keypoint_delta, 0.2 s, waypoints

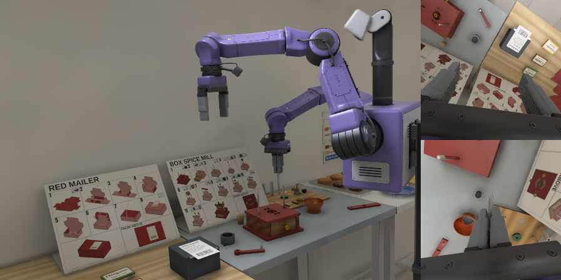R 253 369 1543, 0 100 0, -85 0 53, 7. L 7 102 1228, 0 100 0, -60 0 -80, 94. Base. Camera 568, -1 15 99, 100 7 0

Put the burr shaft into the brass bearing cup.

R478495442493500503506500495 L500500500500500500500500500 B500500500
